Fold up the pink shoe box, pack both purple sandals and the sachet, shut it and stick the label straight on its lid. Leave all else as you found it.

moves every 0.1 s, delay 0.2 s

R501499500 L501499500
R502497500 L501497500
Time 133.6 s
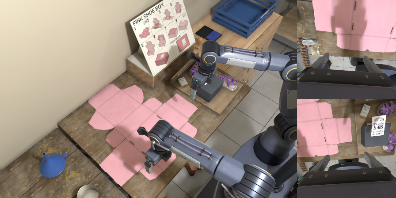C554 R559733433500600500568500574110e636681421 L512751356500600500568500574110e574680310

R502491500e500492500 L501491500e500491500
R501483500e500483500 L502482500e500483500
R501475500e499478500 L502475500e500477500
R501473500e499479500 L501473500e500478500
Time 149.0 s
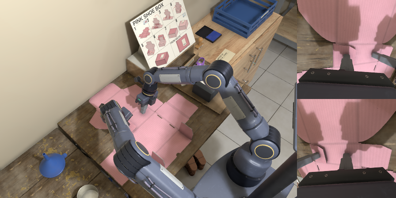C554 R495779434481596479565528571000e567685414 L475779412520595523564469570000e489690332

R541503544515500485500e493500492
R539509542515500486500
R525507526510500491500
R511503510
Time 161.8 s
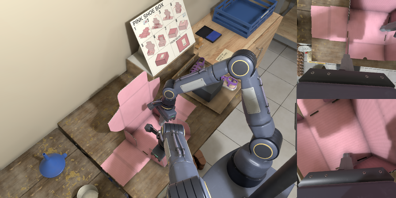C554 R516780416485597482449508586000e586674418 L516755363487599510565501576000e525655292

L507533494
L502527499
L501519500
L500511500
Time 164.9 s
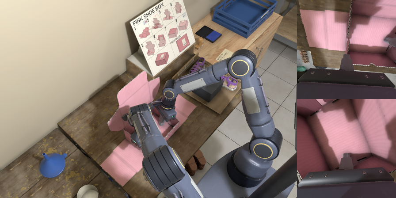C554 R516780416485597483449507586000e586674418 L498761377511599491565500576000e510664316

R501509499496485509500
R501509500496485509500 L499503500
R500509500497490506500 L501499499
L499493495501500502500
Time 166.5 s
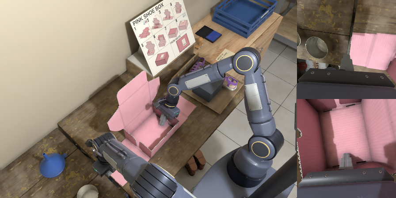C554 R517780416476593473431503572000e592677425 L459768348494599492564510576000e505665304

hold
hold
L500500501
hold
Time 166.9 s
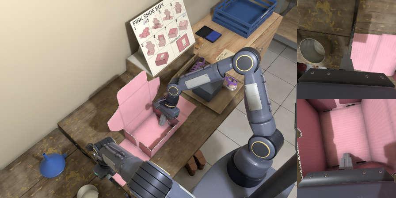C554 R517780416476593473431503572000e592677425 L459774348493599492564511576000e502667306

R500509500
R501505500
R501502500
R500500498497500502500
R499499496494500503500
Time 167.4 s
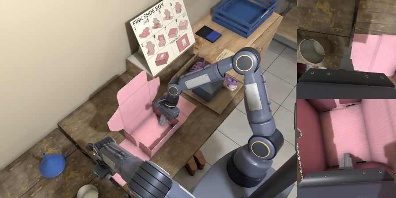C554 R517779416476593473431503572000e592677425 L459774348493599492564511576000e502667306

R500501495494500502500
R501503497497500501500
R501507498
R502509499
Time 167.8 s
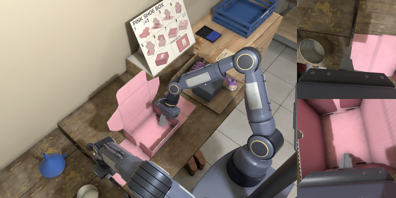C554 R516779415473591469431504572000e594678427 L459774348493599492564511576000e503667306

R502510499
hold
hold
L500510500500501500500
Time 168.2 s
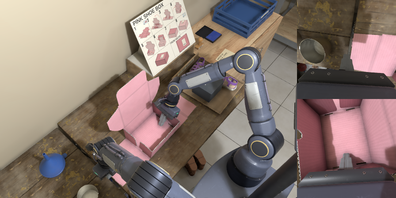C554 R516779415473591469431504572000e594678427 L459774348493599492564511576000e502667306

L499520501
L499520501500501500500
L500512501
L504505503
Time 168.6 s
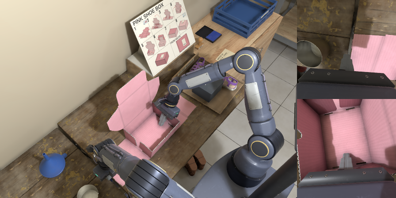C554 R516779415473592470431504572000e594678427 L458779349493599492564511576000e501669308

L506501505
L505495505501500499500
L505490505504500497500
L507482506510500492500
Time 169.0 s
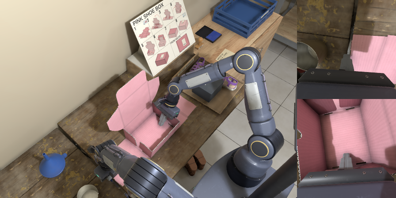C554 R516779415473592470431504572000e594678427 L459781349493599491565511576000e500670310

L507476506516500486500
L507476507522500481500
L509476510525500479500
L511478513523500480500
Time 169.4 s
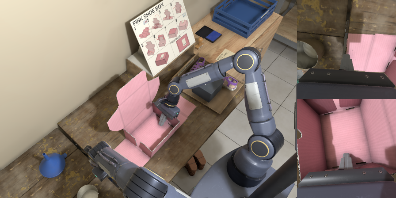C554 R516779416473591470431504572000e594678427 L461774351507599508565490576000e499669303

L512484514520500483500
L511498513512500490500
L512510513505500496500
L520510522
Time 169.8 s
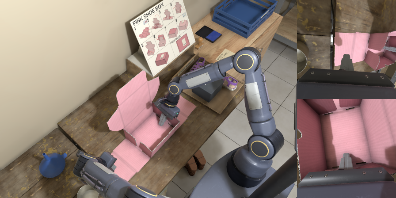C554 R516779416473591470431504572000e594678427 L465767357531588537557452567000e496671292

L527503530
L525489528
L519479520500500500540
L514478514500500500540
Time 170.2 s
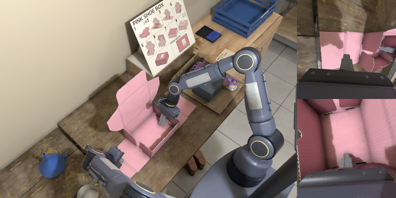C554 R516779416473591470431504572000e594678427 L473770366532587538556450566000e494673295

L512482513500500500540
L513487515500500500540
L515491517500500500540
L518496519500500500536
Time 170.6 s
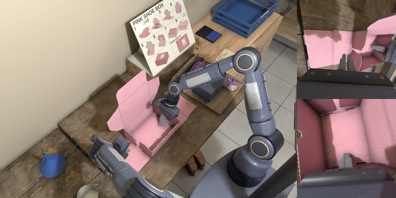C554 R516779416473591470431504572000e594678427 L479762373532587538556450566012e498669296

L519500521
L522498525502500499500
L523494526503500498500
L517495519500500503500
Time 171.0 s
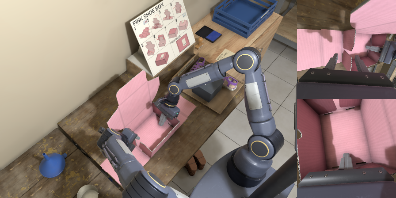C554 R516779416473591470431504572000e594678427 L486761381532587538556450566055e499669300

L507502508496500509495
L502510503492499518500
L498516502489497526485
L495519502488496529500
